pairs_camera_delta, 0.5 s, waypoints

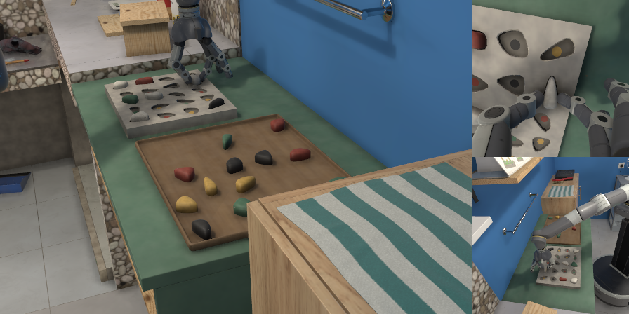R -120 -239 1772, 5 89 44, 90 -24 37, 20, tips 0 -22 175, 30 94 176, 0 21 178, -30 96 176. Base. Camera 628, -5 -89 -45

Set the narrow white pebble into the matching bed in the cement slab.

position x=+1 y=-12 z=-13 rotation rx=+0.0 ry=+0.5 rz=+0.3 grip=+21 thumb thumb_x=+0 thumb_y=-11 thumb_z=+0 index index_x=+0 index_y=+20 index_z=-11 middle middle_x=+0 middle_y=+9 middle_z=+0 ring ring_x=+0 ring_y=+21 ring_z=-12 | base forward=+0 left=+0 turn_left=+0.0
